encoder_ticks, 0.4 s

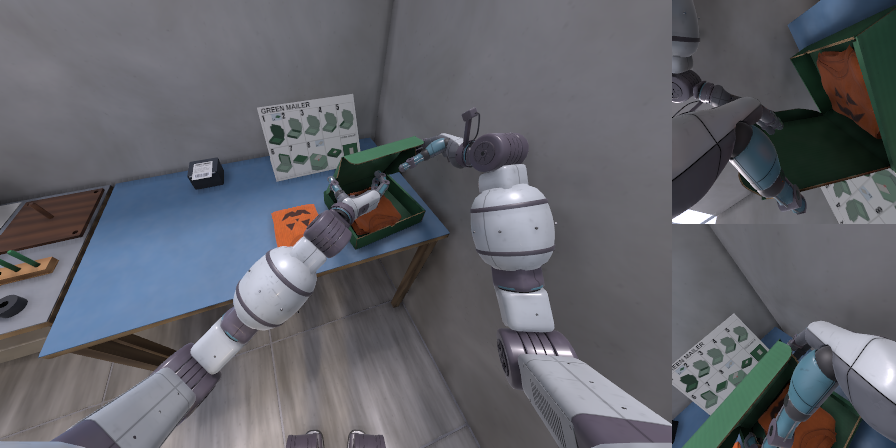R joints 45 25 -2 108 42 -74 68, 799 -229 1054, 31 78 -54, 86 -47 -19, 119, tips 16 -32 144, 30 135 152, 6 125 155. L joints 40 17 -41 118 -11 -41 -59, 725 -58 1017, 99 16 -3, -16 98 9, 119, tips 21 14 151, 30 -129 154, 6 -130 154. Torso joints 495. Base. Head 0 50. Camera 183 0 1457, 64 0 -77, 0 -100 0
2565,2331,2028,3277,2520,1210,2824,119,16,-32,144,30,135,152,6,125,155,2504,2240,1576,3391,1925,1583,1376,119,21,14,151,30,-129,154,6,-130,154,495,0,0,2048,2049,2618

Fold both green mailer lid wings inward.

2564,2329,2026,3281,2521,1209,2824,119,16,-32,143,32,140,150,5,124,156,2546,2300,1539,3394,2034,1623,1364,117,22,8,152,30,-129,154,6,-130,154,495,0,0,2048,2049,2618
